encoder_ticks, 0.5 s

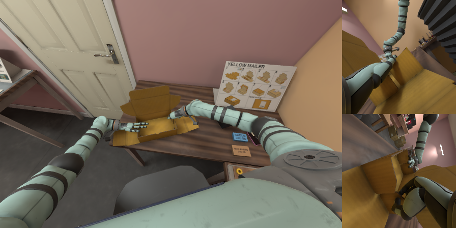R joints 34 45 -53 90 88 -37 -57, 475 -130 843, 43 9 -90, 2 99 11, 0, tips 14 32 89, 16 44 92, 6 38 53. L joints 40 19 -31 34 140 -97 -73, 442 96 807, -20 -52 -83, 0 85 -53, 24, tips 49 -88 60, 22 -119 83, 4 -128 86. Torso joints 334. Base. Head -14 52. Camera 85 -18 1454, 56 -15 -81, -24 -97 1
2437,2564,1441,3078,3047,1623,1394,0,14,32,89,16,44,92,6,38,53,2508,2259,1699,2440,3644,939,1216,24,49,-88,60,22,-119,83,4,-128,86,334,0,0,2048,1889,2640

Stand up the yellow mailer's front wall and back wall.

2439,2556,1439,3060,3059,1621,1377,0,17,45,83,20,28,78,6,38,53,2559,2220,1703,2299,3652,900,1172,27,46,-86,65,23,-122,79,3,-129,86,333,0,0,2048,1890,2640
